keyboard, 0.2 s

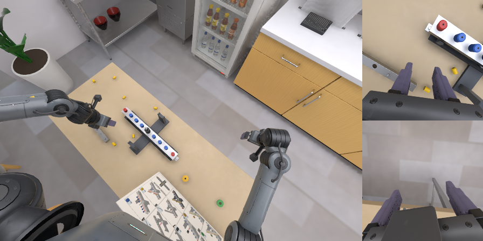R 351 723 172, 9 98 19, 90 0 -44, 94. L -372 729 276, 8 98 20, 93 0 -37, 42. Base. Head 26 69. Camera 1686, 0 93 36, 100 0 0

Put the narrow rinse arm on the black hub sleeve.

L> a32 f4 w5 k1 q15
